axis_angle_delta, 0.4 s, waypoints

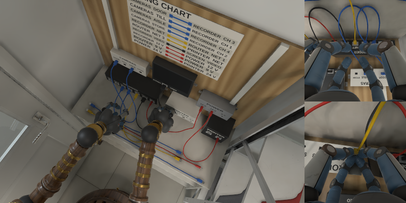R 804 -48 93, 69 1 -73, 42 81 41, 5, tips 0 -17 177, 16 6 177, 1 8 174, -6 -4 171. L 659 155 170, 69 0 -72, -51 71 -49, 34, tips 0 27 179, 27 0 179, 0 -27 179, -27 0 179. Base. Camera 409 -166 1264, 33 17 -93, 48 -88 0

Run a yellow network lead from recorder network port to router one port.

right position: 0.6 -0.1 -0.2; rotation: 0.51 -0.40 -0.76 0.1; gripper: 0.0; thumb: 0.0 2.0 -1.2; index: -3.0 -0.7 -2.0; middle: -0.1 -2.3 -1.7; ring: 1.7 0.4 -1.4
left position: 0.0 0.0 0.0; gripper: 3.5; thumb: 0.0 0.0 0.0; index: 0.0 0.0 0.0; middle: 0.0 -0.1 0.1; ring: 0.0 0.0 0.0
base: 0.0 0.0 0.0
